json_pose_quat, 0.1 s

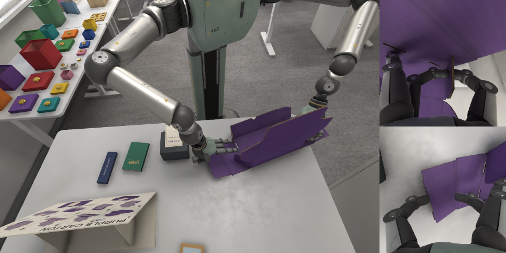R 515 -242 835, 1 30 -95, 5 95 30, 46, tips 0 -34 129, 23 100 131, 0 30 131, -23 102 130. L 574 144 822, 36 -44 -82, 77 64 -1, 0, tips 0 21 126, 23 -89 140, 0 5 124, -23 -88 141. Base. Camera 844 -373 1566, -57 11 -81, 33 94 -11
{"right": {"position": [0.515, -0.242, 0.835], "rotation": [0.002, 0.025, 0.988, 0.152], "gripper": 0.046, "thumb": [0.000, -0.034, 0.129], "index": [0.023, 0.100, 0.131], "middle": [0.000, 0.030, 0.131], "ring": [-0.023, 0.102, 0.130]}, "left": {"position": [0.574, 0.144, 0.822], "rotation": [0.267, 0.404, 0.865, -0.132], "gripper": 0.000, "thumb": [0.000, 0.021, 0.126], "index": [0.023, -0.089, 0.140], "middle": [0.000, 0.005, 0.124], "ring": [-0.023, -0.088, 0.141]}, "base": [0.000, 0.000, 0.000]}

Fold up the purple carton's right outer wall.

{"right": {"position": [0.518, -0.230, 0.844], "rotation": [0.005, 0.020, 0.984, 0.175], "gripper": 0.029, "thumb": [0.000, -0.019, 0.125], "index": [0.023, 0.103, 0.128], "middle": [0.000, 0.030, 0.130], "ring": [-0.023, 0.103, 0.129]}, "left": {"position": [0.573, 0.145, 0.807], "rotation": [0.266, 0.411, 0.863, -0.124], "thumb": [0.000, 0.007, 0.120], "middle": [0.000, 0.021, 0.114], "ring": [-0.023, -0.089, 0.140]}}
